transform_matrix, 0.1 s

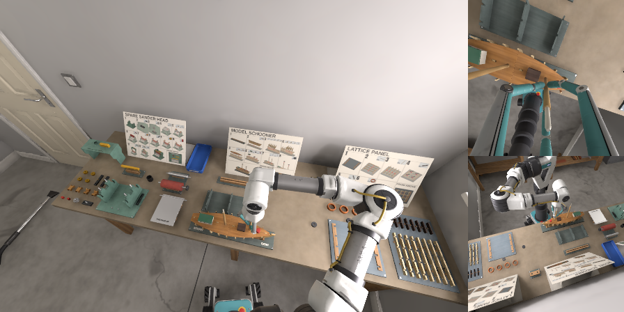R 398 -101 173, 4 -1 -100, -43 -90 -1, 6, tips 0 -10 200, 9 4 200, -8 4 199. Camera 111 -12 1030, 62 -3 -78, -6 -100 0
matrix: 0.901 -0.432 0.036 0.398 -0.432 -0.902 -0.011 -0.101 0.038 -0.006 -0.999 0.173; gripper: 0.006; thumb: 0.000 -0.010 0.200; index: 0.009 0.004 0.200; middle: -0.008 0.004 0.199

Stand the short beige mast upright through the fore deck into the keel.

matrix: 0.901 -0.432 0.036 0.397 -0.432 -0.902 -0.011 -0.101 0.037 -0.006 -0.999 0.167; gripper: 0.000; thumb: 0.000 -0.005 0.198; index: 0.003 0.000 0.198; middle: -0.002 0.000 0.197
